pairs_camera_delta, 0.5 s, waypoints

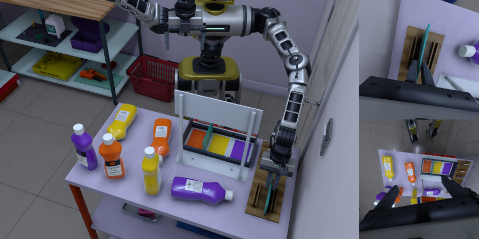R 19 -260 1206, 0 70 72, 100 1 -1, 110. L 327 235 1228, -9 85 52, -94 -24 23, 13. Base. Camera 1103, 0 -70 -72

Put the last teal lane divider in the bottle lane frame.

R: position x=+0 y=+0 z=+0 | L: position x=+0 y=-8 z=-9 grip=-13
